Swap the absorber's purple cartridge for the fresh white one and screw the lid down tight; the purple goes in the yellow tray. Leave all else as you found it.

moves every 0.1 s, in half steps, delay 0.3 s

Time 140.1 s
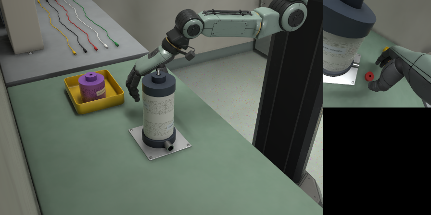C534 R489655497500600500401500489068t519512649i527600650m505600650r484601646e600599532

R500544500t500504500i500495500m500495500r500495500
R500534500t500504500i500495500m500495500r500495500
R500518500t500504500i500495500m500495500r500495500
Rt500504500i500495500m500495500r500495500
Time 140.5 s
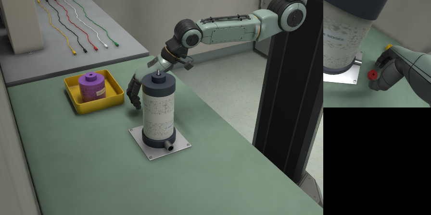C534 R489664497500600500401500489059t520516649i527594650m505594650r484595646e599599532

Rt500505500i500495500m500495500r500495500
Rt500505500i500495500m500495500r500495500
Rt500505500i500495500m500495500r500495500
Rt500505500i500495500m500495500r500495500
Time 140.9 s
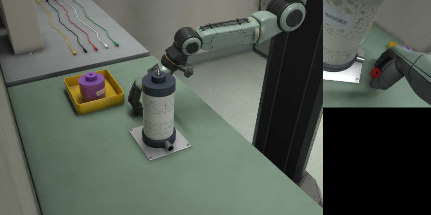C534 R488669497500600500401500489049t520520649i527588650m505588650r484590646e599599532

Rt500506500i500495500m500495500r500495500
Rt500506500i500495500m500495500r500495500
Rt500501500i500499500m500495500r500494500
Rt500505498i500497499m500499499r500494500
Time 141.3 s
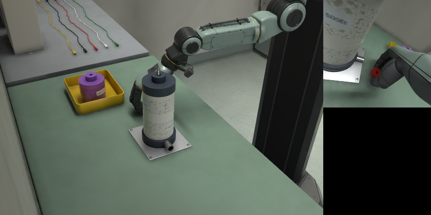C534 R489668497500600500401500489035t520527649i527581650m505581650r484582646e599599532

Rt500511497i500495498m500499498
Rt501517496i500492498m500497498
Rt501517497i500491498
Rt501515497m500495499
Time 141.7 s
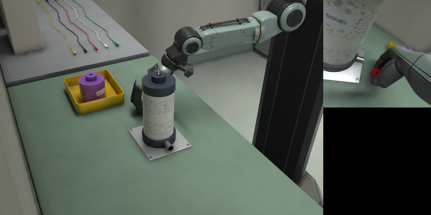C534 R489668497500600500401500489031t520528649i527579650m505577650r484575646e599599532

R500498500i500490497
R500488500m501494498
R500472500500498500500
R500448498500492500500
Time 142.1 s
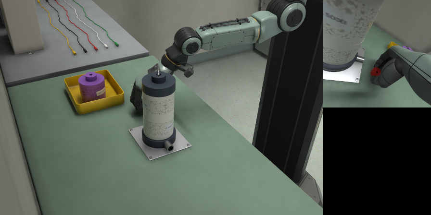C534 R489668497500600500401500489028t520532649i527579650m505579650r484573646e599599532

R502426498500488500500
R502408496500486500500
R500398494502484500500
R501394488502480500500
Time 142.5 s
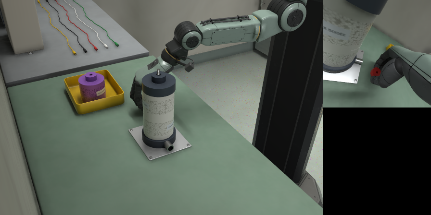C534 R489664496500600500401500488028t520531649i528578650m505579650r484573646e600599532

R503396484500478498500
R504398478500476498500
R506398470500472498500
R509402463500468498500
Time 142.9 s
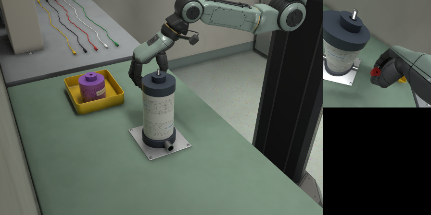C534 R489640495499600500403499474028t520531649i528578650m505579650r484573646e599599532

R509408455500466498500
R512422447500464498500
R512436443500464498500
R512450443498464498500
